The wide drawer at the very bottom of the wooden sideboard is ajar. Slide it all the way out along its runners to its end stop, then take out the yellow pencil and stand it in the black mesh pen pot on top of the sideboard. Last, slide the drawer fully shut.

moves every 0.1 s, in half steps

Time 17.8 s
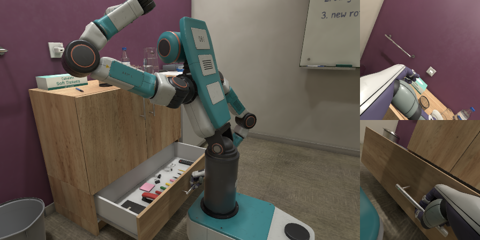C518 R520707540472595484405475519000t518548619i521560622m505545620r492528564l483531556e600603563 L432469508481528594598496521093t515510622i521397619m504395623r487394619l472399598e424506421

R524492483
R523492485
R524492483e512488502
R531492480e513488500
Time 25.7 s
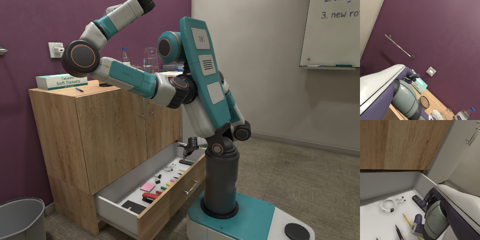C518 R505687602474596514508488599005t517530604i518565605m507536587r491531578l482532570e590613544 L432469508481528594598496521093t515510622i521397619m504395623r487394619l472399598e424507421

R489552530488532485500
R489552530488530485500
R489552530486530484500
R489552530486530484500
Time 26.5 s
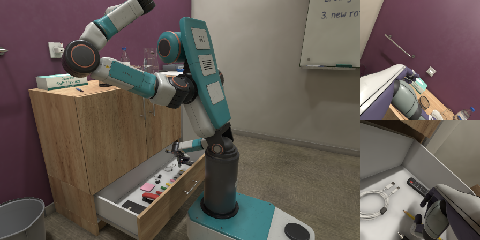C518 R502711613499600501548500588005t517530604i518565605m507536587r491531578l482532570e555625551 L432469508481528594598496521093t515510622i521397619m504395623r487394619l472399598e424506421

R499548506
R500536504
R500518500
hold
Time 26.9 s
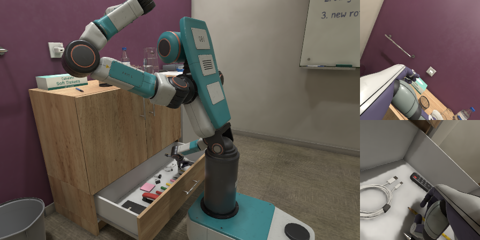C518 R502718614500600500549500587005t517530604i518565605m507536587r491531578l482532570e548625553 L432469508481528594598496521093t515510622i521397619m504395623r487394619l472399598e424507421

R500500500
R500500500
hold
R500504500
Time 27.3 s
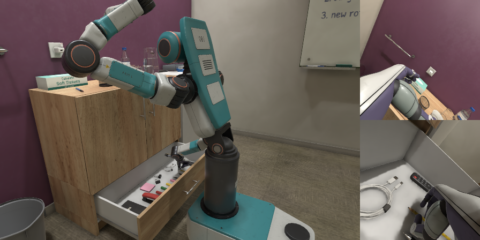C518 R502718614500600500549500587005t517530604i518565605m507536587r491531578l482532570e548625553 L432469508481528594598496521093t515510622i521397619m504395623r487394619l472399598e424507421

R503508499
R503508499
hold
R500502500
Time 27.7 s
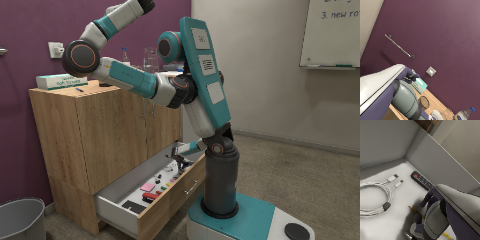C518 R502720614500600500549500587005t517530604i518565605m507536587r491531578l482532570e547625554 L432469508481528594598496521093t515510622i521397619m504395623r487394619l472399598e424507421

hold
R500498500
R500496500
hold
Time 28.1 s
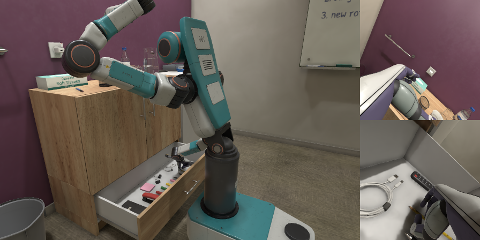C518 R502719614500600500549500587005t517530604i518565605m507536587r491531578l482532570e547625554 L432469508481528594598496521093t515510622i521397619m504395623r487394619l472399598e424507421

hold
R500500500
R500504500501500498500
R500508500
R500508500
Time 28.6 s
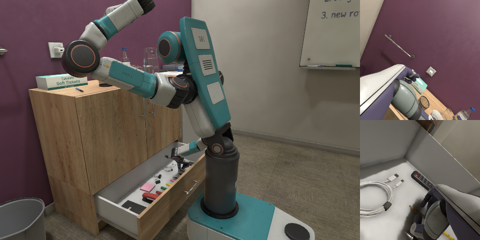C518 R502721614501600500549499587005t517530604i518565605m507536587r491531578l482532570e546625554 L432469508481528594598496521093t515510622i521397619m504395623r487394619l472399598e424507421

R501504498
hold
hold
R500500500
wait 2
Rt500501500i500498499
R500500500t500505500i501495499
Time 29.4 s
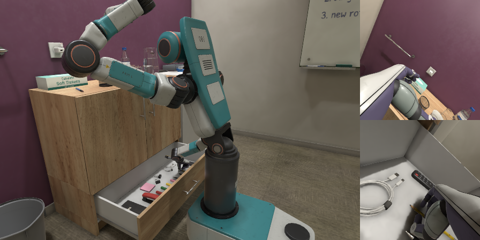C518 R502721614501600500549499587005t517530604i518565605m507536587r491531578l482532570e546625554 L432469508481528594598496521093t515510622i521397619m504395623r487394619l472399598e424507421

hold
Ri501495499
Rt500502500i500495499
Rt500502500i500495499
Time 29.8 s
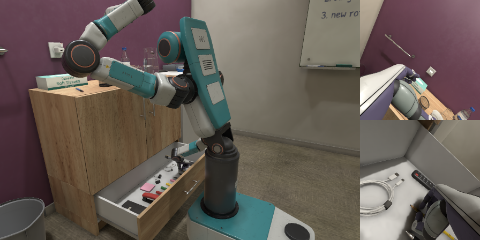C518 R502721614501600500549499587000t517535604i519557604m507536587r491531578l482532570e546625554 L432469508481528594598496521093t515510622i521397619m504395623r487394619l472399598e424507421

Rt500502500i501496499
Rt500503500i501496499
Rt500504500
Rt500504500
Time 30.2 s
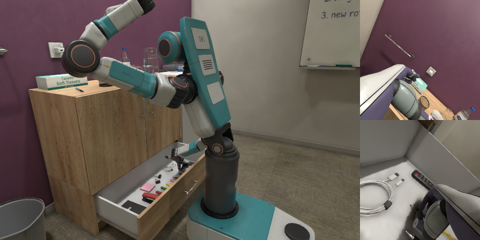C518 R502721614501600500549499587000t517539604i520553603m507536587r491531578l482532570e546625554 L432469508481528594598496521093t515510622i521397619m504395623r487394619l472399598e424507421

Rt500504500
hold
Rt500503500
hold
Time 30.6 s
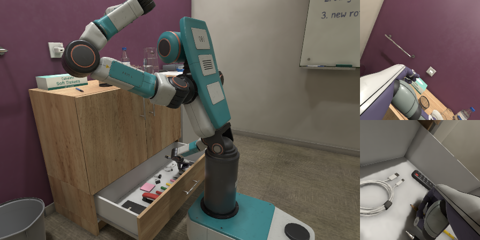C518 R502721614501600500549499587000t517541605i520553603m507536587r491531578l482532570e546625554 L432469508481528594598496521093t515510622i521397619m504395623r487394619l472399598e424507421

Rt501499499i500499499
Rt501499498i500498498
Rt501497499i500501500
R500500500t500494501i499508502
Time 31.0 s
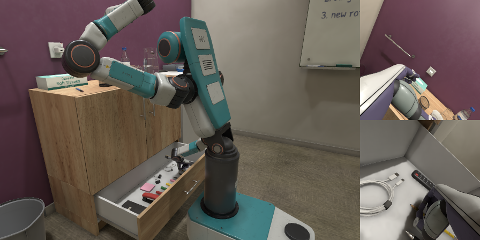C518 R502721614501600500549499587000t518539604i520554602m507536587r491531578l482532570e546625554 L432469508481528594598496521093t515510622i521397619m504395623r487394619l472399598e424507421

Rt499491501i498512503
Rt500492501i498511502
Ri499505501
Rt500498499
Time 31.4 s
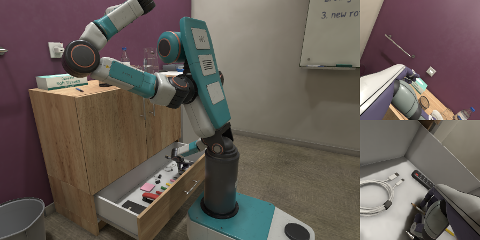C518 R502721614501600500549499587005t518531605i518565605m507536587r491531578l482532570e546625554 L432469508481528594598496521093t515510622i521397619m504395623r487394619l472399598e424507421

hold
hold
R502502501
R502506501499500502500
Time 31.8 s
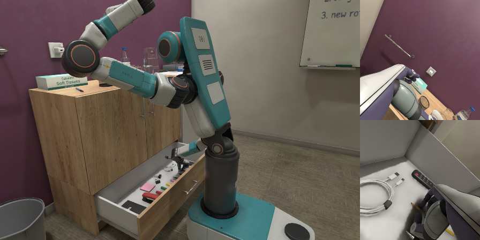C518 R502722614501600500549500587005t517530604i518565605m507536587r491531578l482532570e546625554 L432469508481528594598496521093t515510622i521397619m504395623r487394619l472399598e424507421

R501508503
R499506502
hold
Ri499502501
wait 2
Rt500503501i500498501
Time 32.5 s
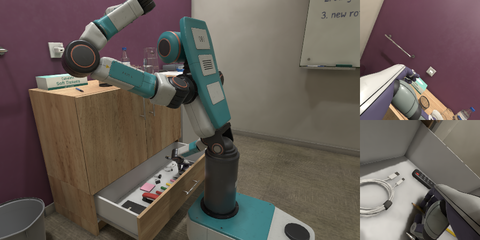C518 R502723614500600500549500587005t517530604i518564604m507536587r491531578l482532570e545625555 L432469508481528594598496521093t515510622i521397619m504395623r487394619l472399598e424507421

Rt500505500i500496500
hold
Rt500503500i501496500
Rt500502500i501496500
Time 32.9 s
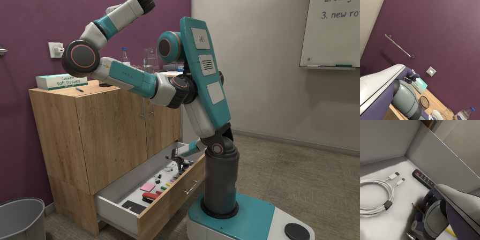C518 R502723614500600500549500587000t517535604i519560604m507536587r491531578l482532570e545625555 L432469508481528594598496521093t515510622i521397619m504395623r487394619l472399598e424507421

Rt500502500i500496500
Rt500502500i500496499
R501502498t500503500i500496499
Rt500503500i501496499
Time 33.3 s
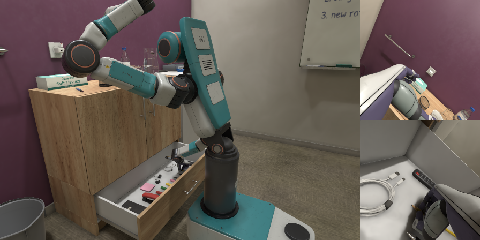C518 R502723614500600500549500587000t517538604i519556603m507536587r491531578l482532570e545625555 L432469508481527594598496521093t515510622i521397619m504395623r487394619l472399598e424507421

Rt500499500i500499500
Rt500501499i500498499m500499498r500499498l501500499
Rt501502498i501497498m500498496r500499496l502499496
Rt501504499i501496498m500498496
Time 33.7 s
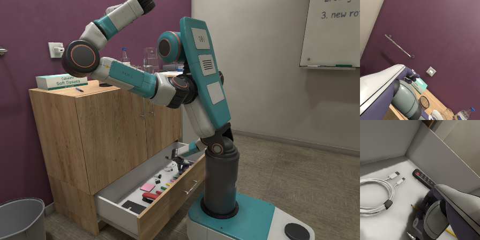C518 R502723614500600500549500587000t518539603i520554603m507535584r491531576l482531568e545625555 L432469508481528594598496521093t515510622i521397619m504395623r487394619l472399598e424507421

Rm500498496r500499496l502499496
Rt500503499m500498496r500499496l501499496
Rm500499496r500499496
Rm500499496r500499496l501500497
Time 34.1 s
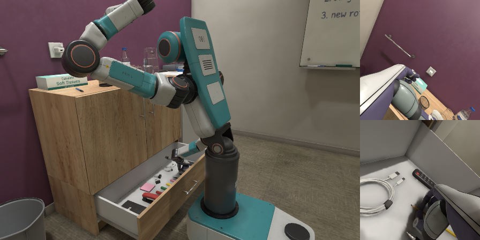C518 R502723614500600500549500587000t518539603i520554603m507533579r492530572l483530563e545625555 L432469508481528594598496521093t515510622i521397619m504395623r487394619l472399598e424507421

R500496500m500499496r500499496 L503494499
R497484501e493488487 L505482498e492490516
R494466503501500503500t500504498m500500497r500499496l500501498e485470481 L506466497e489480526
R494452503e486458479 L506454497501500503500e492470523
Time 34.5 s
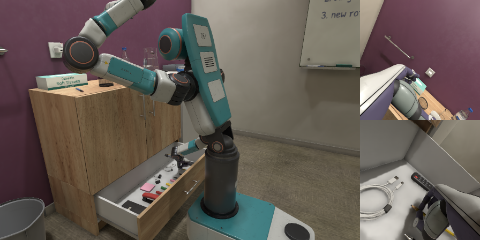C518 R501717614498600500549501587000t518539603i520554603m507532575r492529568l483531560e544622552 L433464507481527594598496521093t515510622i521397619m504395623r487394619l472399598e423504424

R499446502i500496498m500500497r500500497e491458478 L505448498e497466523
R502450501e492460480 L500450500e498466521
R501458498e490458488 L500458500e501468512
R501462498r500501498e489456494 L500462500e503470506
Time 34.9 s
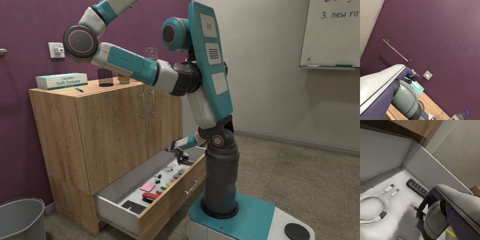C518 R501707614499600500549501587000t518539603i520554603m507532573r492529567l483531559e542613548 L434453507481527594598497521093t515510622i521397619m504395623r487394619l472399598e423496428

R500460500e488456492 L500460500e503470508
R502460501e488456492 L499460502e502470510
R503462499e490456493 L499460502e502470510
R504464497e488456492 L499464502e500472513
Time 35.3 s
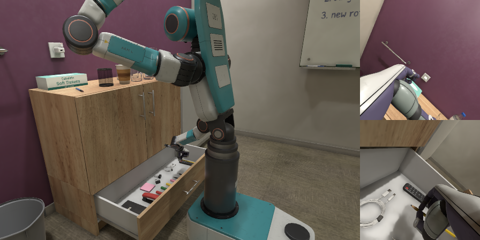C518 R501699614499600500549501587000t518539603i520554603m507532573r492529566l483531559e539603547 L433445507481527594598497521093t515510622i521397619m504395623r487394619l472399598e423489430

R504468497499500497500e484454496 L496470503501500498500e500478513
R504478497e478456504 L495480502e498486512
R504492497e484474501 L496492503498500499500e494498515
Re493494496 L498502504e496504512
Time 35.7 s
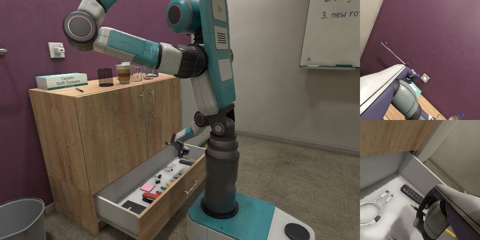C518 R502695614500600500549500587000t518539603i520554603m507532573r492529566l483531559e536594547 L432441508481528594598496521093t515510622i521397619m504395623r487394619l472399598e423486433

hold
L502496496
R500498500
R501496503
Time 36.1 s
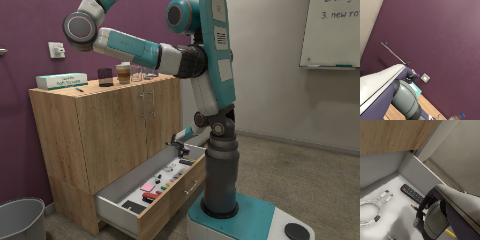C518 R502695614500600500549500587000t518539603i520554603m507532573r492529566l483531559e535595546 L432441508481528594598496521093t515510622i521397619m504395623r487394619l472399598e423487433

R503484515504498502500e517504502
R506468528505498503500e532506503
R509454539507498504500e537506499
R509442548510498507500
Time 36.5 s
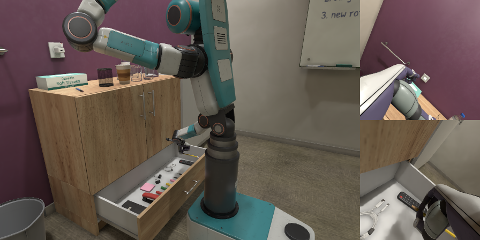C518 R504687621497600504547497588000t518539603i520554603m507532573r492529566l483531559e541596546 L432441508481528594598496521093t515510622i521397619m504395623r487394619l472399598e423487433

R513426554512498508500
R513414554514498507500
R509406548514498507500
R506400541513500509500
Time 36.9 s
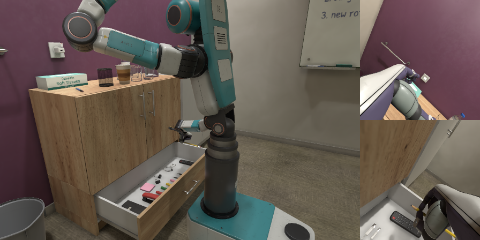C518 R506670631492599513547492588000t518539603i520554603m507532573r492529566l483531559e549597544 L432441508481528594598496521093t515510622i521397619m504395623r487394619l472399598e423487433

R501396532514500507500
R501396523515500506500e536500501
R496394516514502507500e553498523
R493392510514502507500e560494540
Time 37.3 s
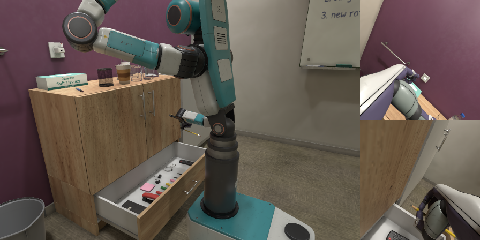C518 R505644638486596525548484586000t518539603i520554603m507532573r492529566l483531559e558597544 L432441508481528594598496521093t515510622i521397619m504395623r487394619l472399598e423487433

R490394502513502505500e556488549
R488394496513502505500e539490538
R488394492514504507500e514496516
R486394488515504506500
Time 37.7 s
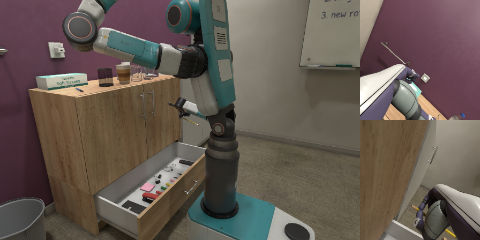C518 R503623637483592535550478584000t518539603i520554603m507532573r492529566l483531559e566595552 L432441508481528594598496521093t515510622i521397619m504395623r487394619l472399598e423487433

R483394485513502505500
R482394482513504505500e484500510
R482396479515504506500e483498520
R481398476515502506500
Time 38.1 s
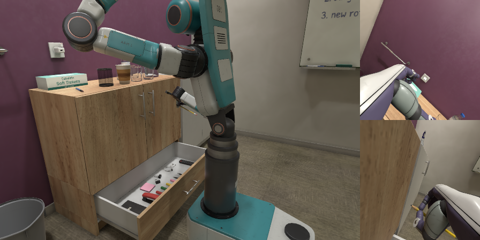C518 R498596633480586547554470579000t518539603i520554603m507532573r492529566l483531559e563595554 L432441508481528594598496521093t515510622i521397619m504395623r487394619l472399598e423487433

R478398473515502506500
R475400469515502506500
R474402468515502506500
R471402465515500506500
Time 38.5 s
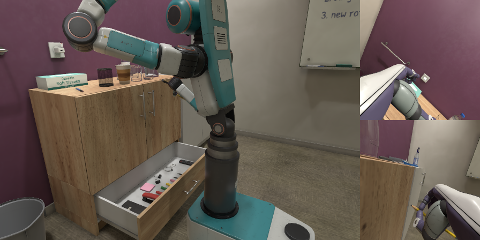C518 R493573626477579556556463574000t518539603i520554603m507532573r492529566l483531559e554595557 L432441508481528594598496521093t515510622i521397619m504395623r487394619l472399598e423487433

R467404463514498507500
R463408463515496510500
R456410464515494510500e433486521
R450414463513492509500e426480520
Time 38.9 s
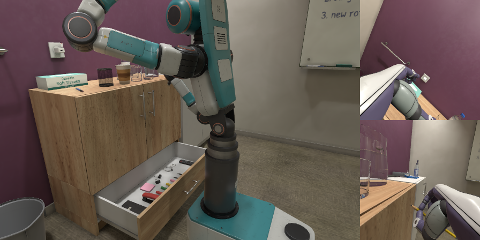C518 R483552618469570564556459572000t518539603i520554603m507532573r492529566l483531559e539593561 L432441508481528594598496521093t515510622i521397619m504395623r487394619l472399598e423487433

R442420463511490510500e424478512
R436424462510486512500e425476506
R433430461509482514500e429476502
R433434456508480515500e434474497
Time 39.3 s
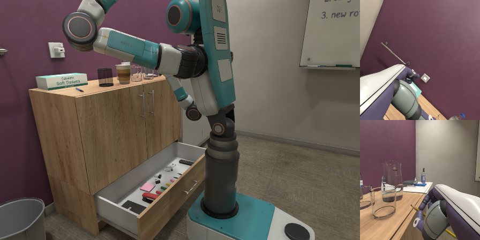C518 R468536609456562564552459575000t518539603i520554603m507532573r492529566l483531559e522587563 L432441508481528594598496521093t515510622i521397619m504395623r487394619l472399598e423487433

R435434453508478515500
R436434449507474517500
R438436445505472516500
R439438444502472517500e450468497
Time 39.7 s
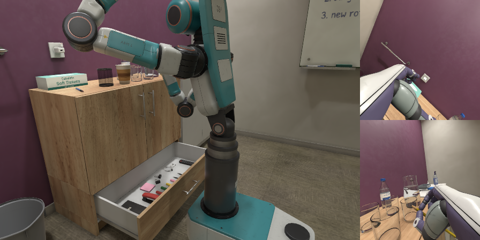C518 R455523599439554558543461581000t518539603i520554603m507532573r492529566l483531559e509581560 L432441508481528594598496521093t515510622i521397619m504395623r487394619l472399598e423487433

R440440442502470519500e454462515
R444440439502470519500e458458525
R446440436500470518500e456454524
R448438435498470517500e456446529
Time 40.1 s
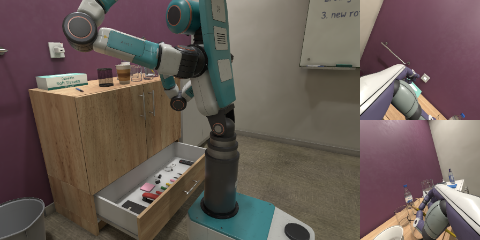C518 R441509585421544543529465589000t518539603i520554603m507532573r492529566l483531559e498572564 L432441508481528594598496521093t515510622i521397619m504395623r487394619l472399598e423487433

R451438434496472516500e453442521
R454438433494474515500e452436518
R453438430493476514500e453426521
R452436432491478513500e454418519
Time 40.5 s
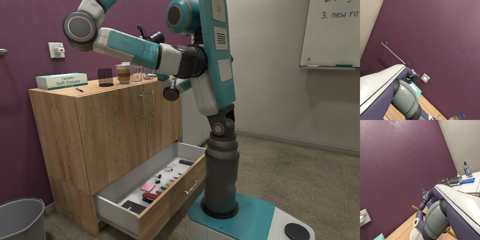C518 R429495569410535525515471595000t518539603i520554603m507532573r492529566l483531559e488557569 L432441508481528594598496521093t515510622i521397619m504395623r487394619l472399598e423487433

R446438436488480510500e455414513
R436444442486480506500e460416508
R419454456484482505500e470424509
R406468476482484504500e478440502
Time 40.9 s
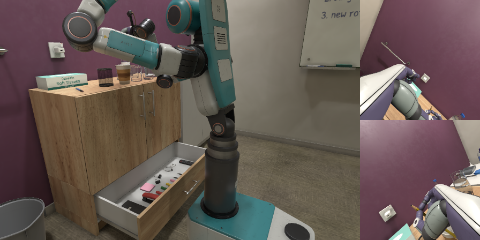C518 R414483556405532508502481598000t518539603i520554603m507532573r492529566l483531559e479539571 L432441508481528594598496521093t515510622i521397619m504395623r487394619l472399598e423487433

R401486496482486504500e483478480
R400500511482486504500e485506459
R408510520484488501500e489514456
R425516524488492501500e493512462
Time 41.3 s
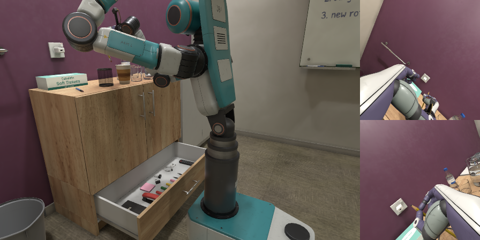C518 R390482557405531494492496600000t518539603i520554603m507532573r492529566l483531559e475536564 L432441508481528594598496521093t515510622i521397619m504395623r487394619l472399598e423487433

R442516521490494502500e494510472
R458514516493496501500e497506480
R479508510e498504490
hold
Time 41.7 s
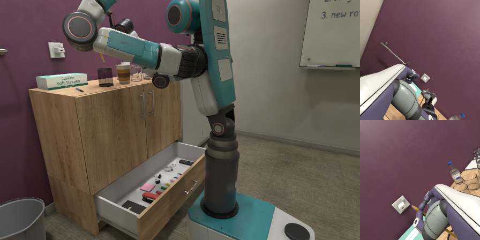C518 R383484559405530490489500599000t518539603i520554603m507532573r492529566l483531559e474537560 L432441508481528594598496521093t515510622i521397619m504395623r487394619l472399598e423487433

R501500503
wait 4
R502498501
hold
hold
R500500500
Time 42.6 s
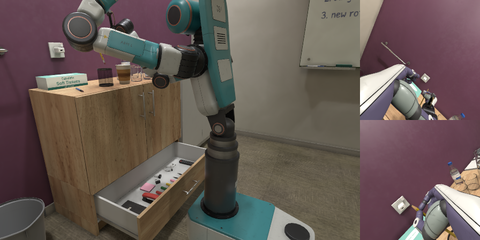C518 R383484560405530490490500599000t518539603i520554603m507532573r492529566l483531559e474537560 L432441508481528594598496521093t515510622i521397619m504395623r487394619l472399598e423487433

R499512502
R499528502
R497540501499500502500e513528509
R496548500e517530515
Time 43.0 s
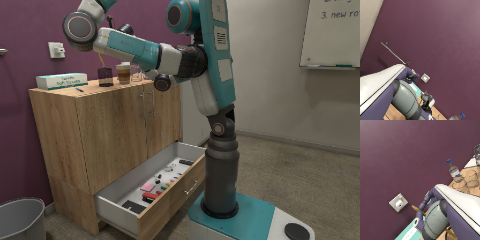C518 R382491560405529490490500599000t518539603i520554603m507532573r492529566l483531559e476542561 L432441508481528594598496521093t515510622i521397619m504395623r487394619l472399598e423487433

R497556501e519534516
R497560501e521534516
R496558498e521530516
R496554498e520526517
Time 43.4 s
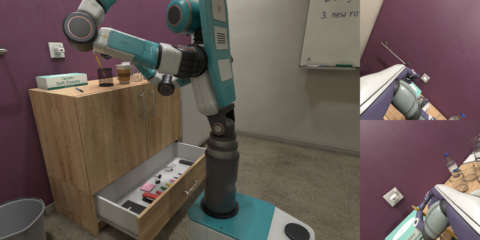C518 R381505560405529490490500599000t518539603i520554603m507532573r492529566l483531559e481549565 L432441508481528594598496521093t515510622i521397619m504395623r487394619l472399598e423487433

R496548498e517522515
R498540499e514516512
R501528498e511512510
R500518500t501503498i501497498r500500498e507506508
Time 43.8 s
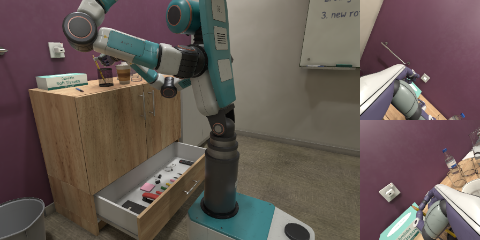C518 R381513560405529490490500599000t518539603i520554603m507532573r492529566l483531559e484553567 L432441508481528594598496521093t515510622i521397619m504395623r487394619l472399598e423487433

R500510500t500501499i500499499r500500499
Rt500499500i500501500r500500501l500500501
Rr500500501l500500501
Rt500499500i500501500r500500499l501500500
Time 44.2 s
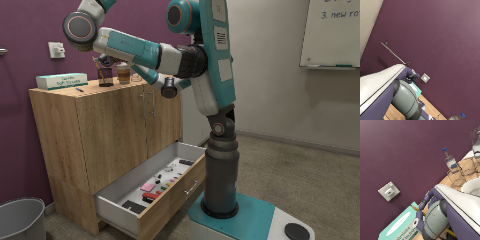C518 R381514560405529490490500599000t518538604i520555603m507532573r492529567l483531559e485553568 L432441508481528594598496521093t515510622i521397619m504395623r487394619l472399598e423487433

Rt500498500r500500499l500500499
Rt500496500i499503501
Rt500493502i499508502m500501503r500500503l500500504
Rt500494501i499508502r499501507
